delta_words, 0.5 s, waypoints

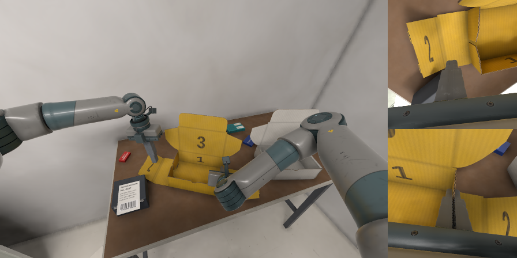R 137 572 433, 13 60 79, 99 0 -17, 2. L -170 507 438, 15 98 -10, 96 -17 -21, 0. Base. Camera 614, 0 61 79, 100 0 0

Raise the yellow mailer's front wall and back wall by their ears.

R right 1 down 2 tipaway 1 close 2 L left 101 down 30 away 50 tipaway 1 ccw 1 tipright 14 B500500500
